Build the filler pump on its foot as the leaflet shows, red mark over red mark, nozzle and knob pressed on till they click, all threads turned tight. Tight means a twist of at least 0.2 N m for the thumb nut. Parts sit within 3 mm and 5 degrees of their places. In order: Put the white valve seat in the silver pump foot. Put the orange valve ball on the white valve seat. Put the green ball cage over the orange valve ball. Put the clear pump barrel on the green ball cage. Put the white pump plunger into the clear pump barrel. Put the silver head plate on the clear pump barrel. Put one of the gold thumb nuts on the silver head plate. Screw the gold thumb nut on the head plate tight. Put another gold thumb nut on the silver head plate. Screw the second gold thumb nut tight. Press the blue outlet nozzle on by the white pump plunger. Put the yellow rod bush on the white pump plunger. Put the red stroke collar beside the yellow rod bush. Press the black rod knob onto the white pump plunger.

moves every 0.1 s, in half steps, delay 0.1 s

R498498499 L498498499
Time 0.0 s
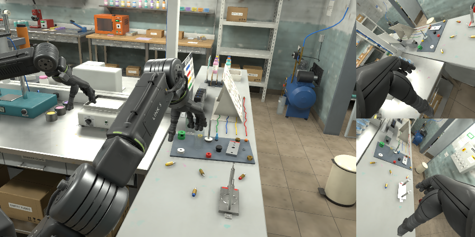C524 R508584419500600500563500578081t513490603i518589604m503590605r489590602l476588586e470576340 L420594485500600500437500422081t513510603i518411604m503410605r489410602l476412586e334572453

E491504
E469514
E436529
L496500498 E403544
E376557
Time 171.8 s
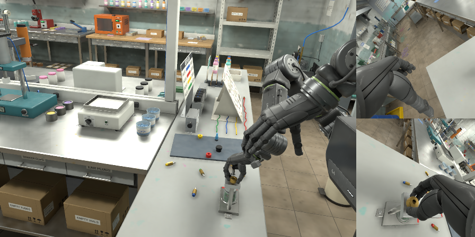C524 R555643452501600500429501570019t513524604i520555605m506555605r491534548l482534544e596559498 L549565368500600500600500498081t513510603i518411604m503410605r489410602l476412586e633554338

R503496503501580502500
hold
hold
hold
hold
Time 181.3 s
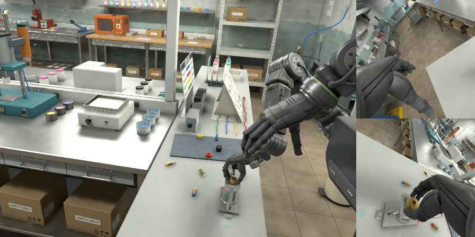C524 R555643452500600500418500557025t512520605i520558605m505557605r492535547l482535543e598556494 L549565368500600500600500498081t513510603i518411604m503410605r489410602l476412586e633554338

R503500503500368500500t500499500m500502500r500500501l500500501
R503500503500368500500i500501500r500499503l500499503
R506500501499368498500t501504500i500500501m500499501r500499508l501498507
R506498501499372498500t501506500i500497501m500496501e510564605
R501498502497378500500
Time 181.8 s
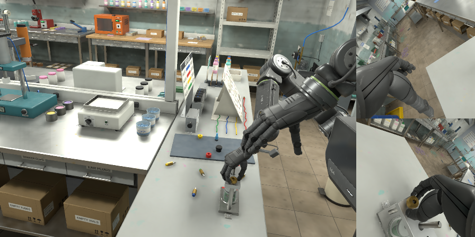C524 R555644452501600501408502461025t512521605i520558605m505559605r492534552l482533548e599564523 L549565368500600500600500498081t513510603i518411604m503410605r489410602l476412586e633554338

R500498503497422503500t500501499i500499499m500499499r500500502l500500501
R498498501495480504500t500504499i500498499m500497498r500500499l500500499
R503498500498538501500t501510497i499496498m500496498r500500497l500500498
R504498499500576500500t501513497i499494499m500495498
R502498499500594500500m500495498l501500498
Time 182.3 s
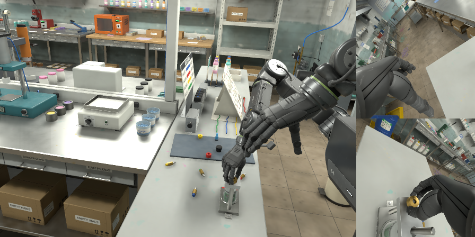C524 R555644452500600500426500433020t512525604i520557605m505556605r492534554l482533549e600571532 L548565369500600500600500498081t513510603i518411604m503410605r489410602l476412586e633554338

R500498500498600501500t502511497i499493499m500493498r500500498l501501498
R500498500498600501500i499493498r500500498e478474422
R501498502501600502500t502512496r500500498l500500498e483468409
R501498502501600502500r500500498l500500498e487466400
R501498502501600502500
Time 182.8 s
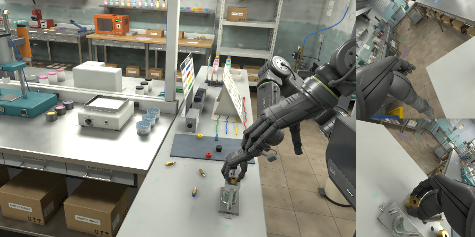C524 R555644452501600500400501507018t512525604i520556605m506555605r492534551l482533546e596565518 L549565368500600500600500498081t513510603i518411604m503410605r489410602l476412586e633554338

R501498502501596502500t502514496m499495498r500500498l500500498e497476400
R501498502500592500500e507472397
R503498503500588500500e517470394
R503496503500586500500t505513496i499495499r500501499l500501499e511484409
R501496502501582502500
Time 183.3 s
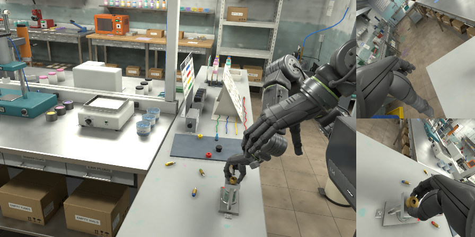C524 R555644452500600500430500571017t510525604i520555605m505553604r492534548l482533544e596559496 L549565368500600500600500498081t513510603i518411604m503410605r489410602l476412586e633554338

R498498501500578500500t507514496m500498499e500508436
R498498501500558500500
Rr499501499l500501499e505500468
Rt510513497
hold
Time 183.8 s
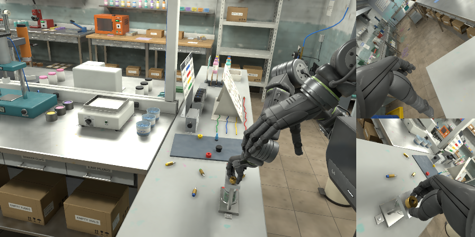C524 R556643452500600501467499594016t508526604i520556605m505553604r492535547l482535543e597559484 L549565368500600500600500498081t513510603i518411604m503410605r489410602l476412586e633554338

hold
R499498498500484500500t510512497e496502514
R500498497500466500500t505505499i500498500m500499500
R500498497497446500500t500499500i500500499m500501500
R500498500497430500500i500500499m500501500
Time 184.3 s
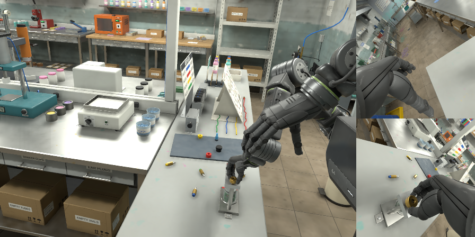C524 R556643452500600501457499590017t509526604i520557606m505553604r491536547l481535542e597559484 L549565368500600500600500498081t513510603i518411604m503410605r489410602l476412586e633554338

R502500499499420498500t499498500i500501500m500502500
R503500500500422500500t500500499i500500501m500500499
R506498501500446500500t500498500i500501501m500501500
R504498502t501494500i500504500m500504500r500500501l500499502
Rt503494501i500505500m501506501r500499503l501498504
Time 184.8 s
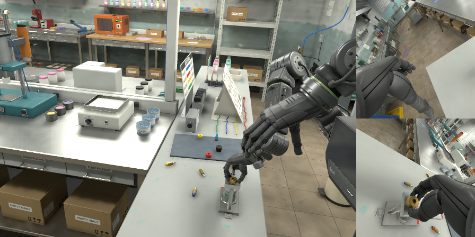C524 R556643452500600501418500558022t508523604i520559606m504557604r491536547l481535542e599555494 L549565368500600500600500498081t513510603i518411604m503410605r489410602l476412586e633554338

Rm501506501r500499506l500499503
Rt503498501i500500499m501502501r500499505l501498503
Rt502504500i500496499m500498500r500499506l501499505
Rt502507500i500493500m500491500
Ri500490500m500495500
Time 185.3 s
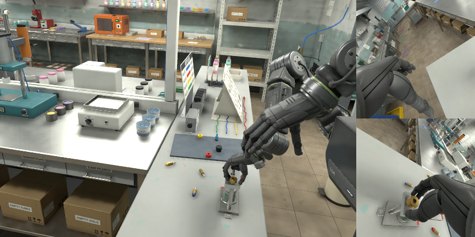C524 R556643451500600500418500557029t512519605i520560605m505561605r491534554l482532548e599555495 L549565368500600500600500498081t513510603i518411604m503410605r489410602l476412586e633554338

Rt501505500i500496500m500495500
Rt500500499i500499500m500499500
Rt501514495i499493497m500492497r500500499l500501499
Rt503527488i498485495m499486494r500500497l500500498
Rt503527488i498484494m499485493l501500498
R504498502500502500500t503524490i498486495m499487494l501500498
